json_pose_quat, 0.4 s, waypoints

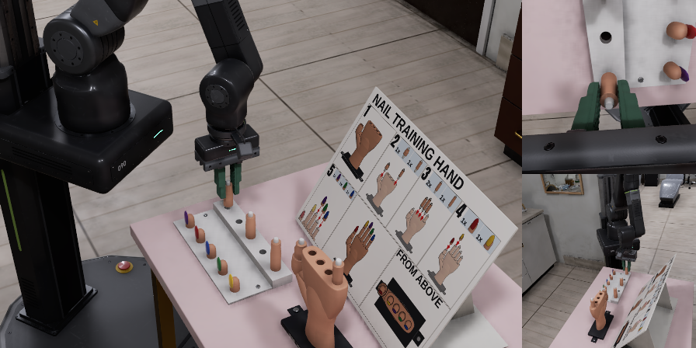R 398 -44 65, 0 0 -100, -57 -82 0, 18. Camera 1022 -1111 1018, -37 71 -60, 89 46 0
{"arm": {"position": [0.398, -0.044, 0.065], "rotation": [0.002, 0.955, -0.297, -0.002], "gripper": 0.018}}

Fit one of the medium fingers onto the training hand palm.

{"arm": {"position": [0.426, -0.064, 0.132], "rotation": [0.001, 0.955, -0.297, -0.001], "gripper": 0.001}}
